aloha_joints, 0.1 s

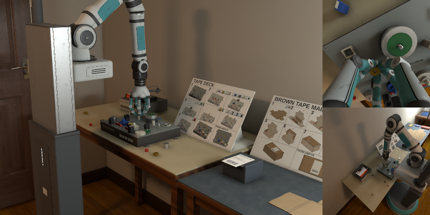R joints -1 43 133 1 5 169, 396 6 889, -1 0 -100, -98 -19 1, 18, tips 0 -13 144, 13 0 143, 10 10 146, -12 19 147, -10 -13 142. Torso joints 843. Base. Camera -816 -1682 1484, 60 75 -26, 78 -63 0
[-0.017, 0.750, 2.319, 0.020, 0.082, 2.947, 0.11, 0.000, -0.013, 0.144, 0.013, 0.000, 0.143, 0.010, 0.010, 0.146, -0.012, 0.019, 0.147, -0.010, -0.013, 0.142, 0.843, 0.000, 0.000, 0.000]

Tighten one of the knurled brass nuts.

[-0.019, 0.749, 2.323, 0.022, 0.074, 2.953, 0.03, 0.000, -0.015, 0.144, 0.019, 0.000, 0.143, 0.005, 0.011, 0.146, -0.012, 0.020, 0.147, -0.017, -0.011, 0.143, 0.843, 0.000, 0.000, 0.000]
